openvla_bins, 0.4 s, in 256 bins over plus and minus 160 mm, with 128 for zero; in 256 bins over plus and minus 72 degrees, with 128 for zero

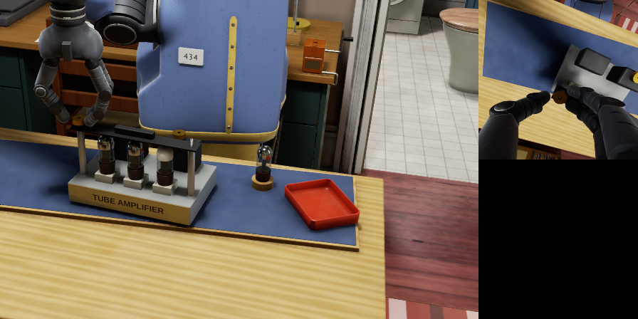R -306 -88 1219, -4 87 49, 100 0 9, 28, tips 0 -26 177, 15 25 178, -15 25 178. Camera 725, 5 -87 -49

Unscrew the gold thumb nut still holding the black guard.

129 128 129 124 190 162 48 128 128 128 128 128 128 128 128 128
